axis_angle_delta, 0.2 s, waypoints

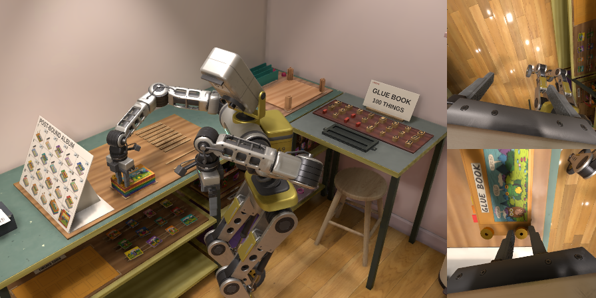R 524 -130 78, 0 0 -100, -67 75 0, 30. L 272 378 329, 0 0 -100, 0 -100 0, 110. Base. Camera 483 1423 1185, -20 -82 -54, -97 25 -1

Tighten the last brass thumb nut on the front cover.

right position: 0.0 0.0 -0.1; rotation: 0.00 0.00 1.00 28.0; gripper: 2.9
left position: 0.0 0.0 0.0
base: 0.0 0.0 0.0
